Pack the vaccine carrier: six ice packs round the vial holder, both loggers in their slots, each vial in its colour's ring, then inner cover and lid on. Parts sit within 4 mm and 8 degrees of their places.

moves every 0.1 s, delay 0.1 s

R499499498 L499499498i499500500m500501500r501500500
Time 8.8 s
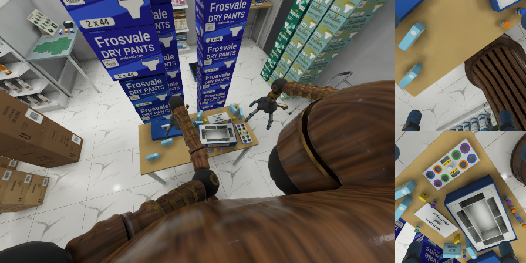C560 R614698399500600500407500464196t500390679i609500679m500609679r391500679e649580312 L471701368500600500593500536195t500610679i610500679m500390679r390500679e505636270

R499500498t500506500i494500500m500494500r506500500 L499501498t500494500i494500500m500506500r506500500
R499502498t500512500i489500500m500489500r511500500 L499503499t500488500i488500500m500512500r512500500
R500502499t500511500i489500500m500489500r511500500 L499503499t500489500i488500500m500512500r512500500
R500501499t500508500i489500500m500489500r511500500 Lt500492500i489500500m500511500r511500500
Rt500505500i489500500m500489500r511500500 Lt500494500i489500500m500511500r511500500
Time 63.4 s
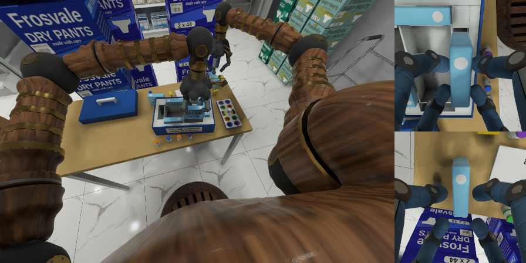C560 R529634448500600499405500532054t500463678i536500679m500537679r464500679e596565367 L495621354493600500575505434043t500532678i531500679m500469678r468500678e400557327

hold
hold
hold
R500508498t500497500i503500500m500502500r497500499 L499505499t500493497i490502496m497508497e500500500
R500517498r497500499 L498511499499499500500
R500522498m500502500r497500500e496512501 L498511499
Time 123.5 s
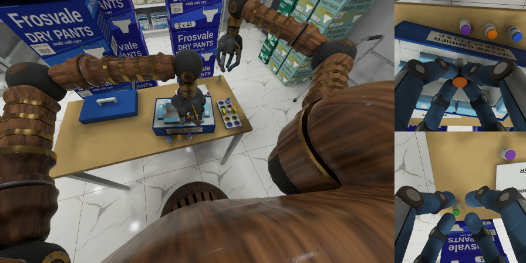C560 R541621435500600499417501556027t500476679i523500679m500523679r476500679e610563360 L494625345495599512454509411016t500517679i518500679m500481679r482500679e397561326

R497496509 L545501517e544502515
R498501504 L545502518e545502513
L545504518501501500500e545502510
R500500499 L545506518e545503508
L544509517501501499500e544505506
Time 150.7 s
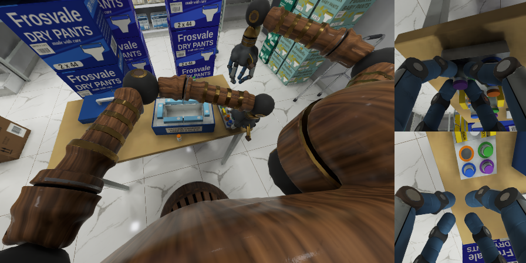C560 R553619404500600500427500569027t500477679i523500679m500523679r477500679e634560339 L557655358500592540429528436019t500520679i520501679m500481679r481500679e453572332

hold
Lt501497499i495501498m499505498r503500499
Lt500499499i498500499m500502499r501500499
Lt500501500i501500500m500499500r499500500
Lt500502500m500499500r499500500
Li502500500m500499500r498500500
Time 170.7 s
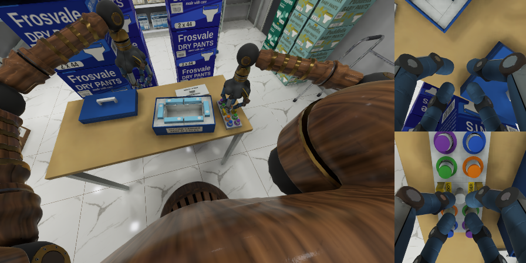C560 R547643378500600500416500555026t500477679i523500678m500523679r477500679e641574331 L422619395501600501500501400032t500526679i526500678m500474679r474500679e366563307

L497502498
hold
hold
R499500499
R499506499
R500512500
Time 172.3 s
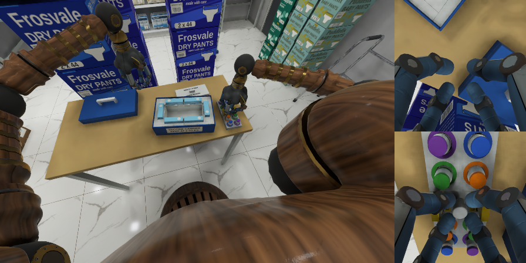C560 R547653378500600500416500554025t500478679i523500678m500522679r477500679e640580330 L422620395500600500500500400032t500526679i526500678m500474679r474500679e365563307

Rt500505500i496500500m500495500r505500500
Rt500499500i496500500m500500499r505500500
Rt500499500i496500500m500500499r499500500
Rt500502499i499500500m500497499r502500499
Rt500508497i493500496m500489496r509500495
Rt500511495i487500492m500484492r516500492
Rm500484491
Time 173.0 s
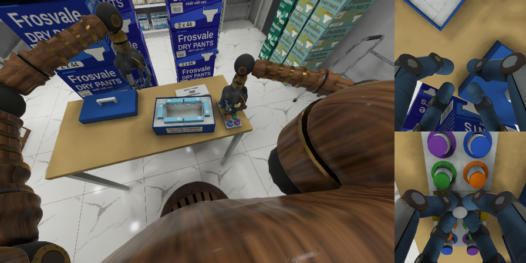C560 R547653378500600500416500554017t500482679i517500679m500518679r481500679e640580330 L422620395500600500500500400032t500526679i526500678m500474679r474500679e365563307

R500498499
R500489499m500485492
R499478499t500510495i487500493m500484492r515500492
R499464499500495500500t500512494i485500492m500482490r517500491e499478506
R498453498501489500500t500510495i488500494m500485492r514500493e498471507
R493448497501483500500t500511494i486500492m500483490r516500491e495471510
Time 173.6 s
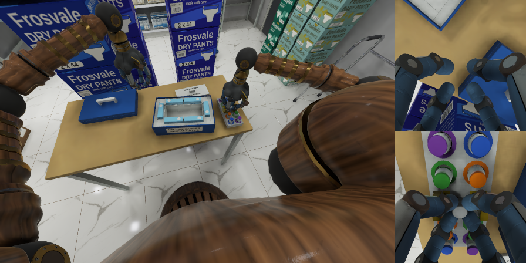C560 R547644378500600500415500552016t500483679i517500678m500518679r482500679e640575331 L422620395500600500500500400032t500526679i526500678m500474679r474500679e365563307

R486450497501478499500t500512493i484500491m499481489r518500490e490471516
R475458496502476499500t500514492i483500489m499479488r519500489e484474523
R465469494502476500500e477482528 Le502501503
R456482493501476500500i483500490e470490533
R451493492501476500500e464497536
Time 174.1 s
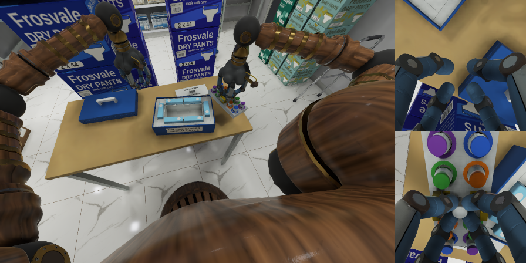C560 R537620376500600503401500514015t500483679i517500678m500518679r482500679e634560339 L422620395500600500500500400032t500526679i526500678m500474679r474500679e365563307

R449499492502476500500e459499536
R448501492502475500500e459500534
R448501492502475500500
R449501491502476500500
R449502491502476500500
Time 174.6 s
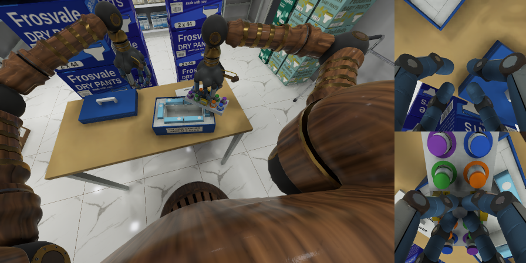C560 R509620373499600506406501466015t500483679i517500678m500518679r482500679e612558358 L422619395500600500500500400032t500526679i526500678m500474679r474500679e366563307

R450502492502476500500e453501524
R456504492502478500500e459500518
R464505493502482501500e467502513
R476507495501488501500
R487506498501493501500i484500491m500479487
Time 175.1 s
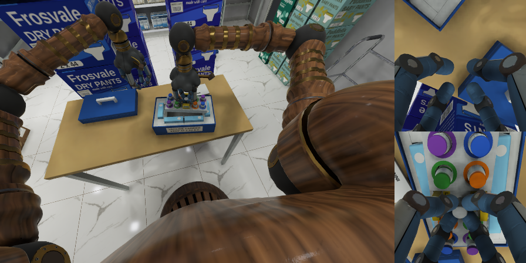C560 R483622369497600508429503430015t500483679i517500678m500518679r482500679e589558370 L422619395500600500500500400032t500526679i526500678m500474679r474500679e366563307

R496505498
R499500499500499501500
hold
hold
hold
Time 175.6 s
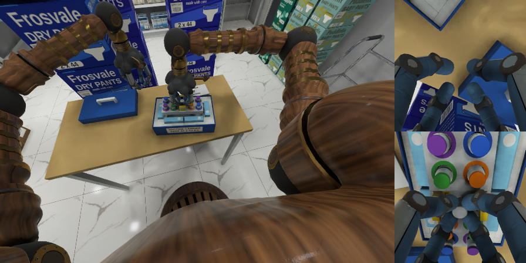C560 R480625369496600508434503425015t500483679i517500678m501517679r482500679e586561371 L422620395500600500500500400032t500526679i526500678m500474679r474500679e366563307

hold
R501499498
hold
R501498499
hold
hold
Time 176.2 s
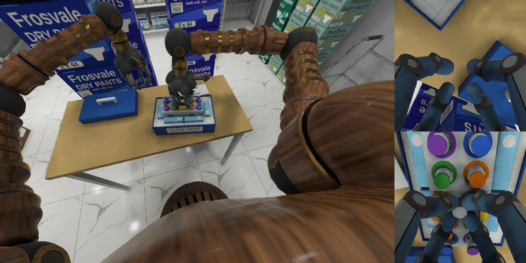C560 R480625369495600508434503425015t500483679i517500678m501517679r482500679e587561371 L422620395500600500500500400032t500526679i526500678m500474679r474500679e366563307

hold
R499500498501500500500i485501492
R499502498
R500503498501501500500
R500504499501501500500
R500504499501501500500
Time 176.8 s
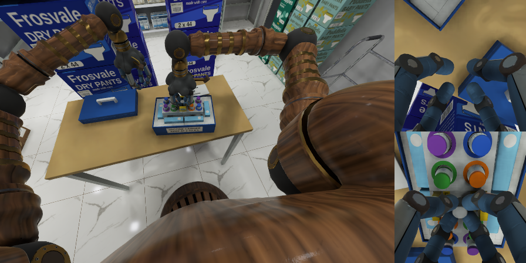C560 R480627369495599509433504425015t500483679i517500678m501517679r482500679e587561371 L422620395500600500500500400032t500526679i526500678m500474679r474500679e366563307

R500504498
R500504498501500500500
R500504499
R500503499
R500503499
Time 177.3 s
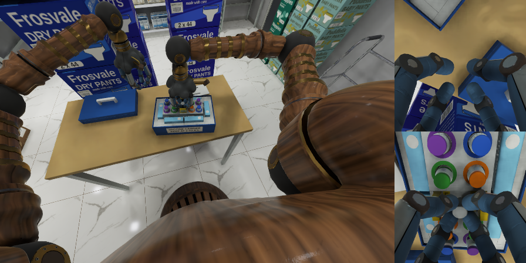C560 R480630369496599510433505426015t500483679i517500678m501517679r482500679e586563371 L422620395500600500500500400032t500526679i526500678m500474679r474500679e366563307

R500504499
R500504499
R501503497
R503501496
R504501496
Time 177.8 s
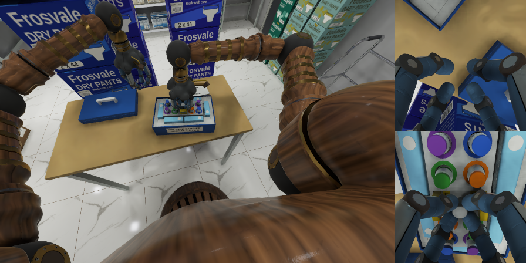C560 R480633368496599510433505426015t500483679i517500678m501517679r482500679e587565371 L422620395500600500500500400032t500526679i526500678m500474679r474500679e366563307

R502502497
R500503498
R500504499t501514492i486500492m500478487
R500505500499500499500
R499504500498500499500
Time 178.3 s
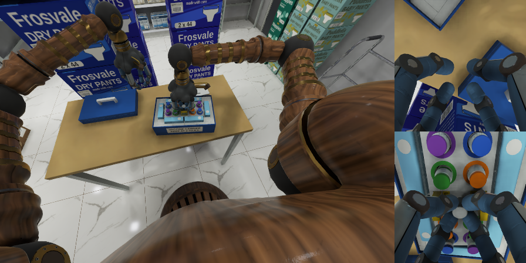C560 R481635368495599511433505426015t500483679i517500678m500518679r482500679e588567371 L422620395500600500500500400032t500526679i526500678m500474679r474500679e366563307

R499503500498500499500e496502501
R499504500e497501501
R499504500499500500500e496501501
R499503500498500499500
R499503500498500499500
